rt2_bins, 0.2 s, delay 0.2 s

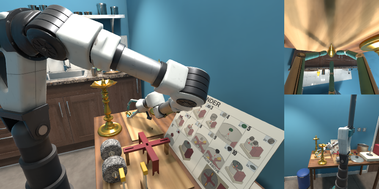R 531 -145 45, 39 73 -56, -63 65 42, 39, tips 0 -26 199, 23 13 199, -22 13 199. Base. Camera -297 -559 509, 87 34 -35, 34 -94 -5

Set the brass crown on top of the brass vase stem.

0 128 128 128 128 128 128 198 128 128 128 128 128 128 128 128 128 128 128 128
